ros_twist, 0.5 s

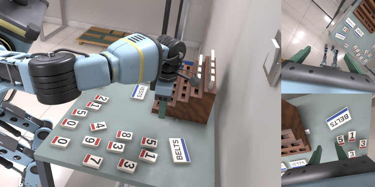R 592 -387 107, 5 -3 -100, -41 -91 1, 43. L 474 154 385, 0 0 -100, 0 -100 0, 110. Base. Camera 356 -959 594, 22 79 -58, 97 -21 8

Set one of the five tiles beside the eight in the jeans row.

right_twist: {linear: {x: -0.062, y: -0.080, z: -0.071}, angular: {x: 0.34, y: 0.68, z: 0.02}}
right_gripper: {position: 0.043}
left_twist: {linear: {x: 0.000, y: 0.000, z: 0.000}, angular: {x: 0.00, y: 0.00, z: 0.00}}
left_gripper: {position: 0.110}
cmd_vel: {linear: {x: 0.000, y: 0.000}, angular: {z: 0.000}}
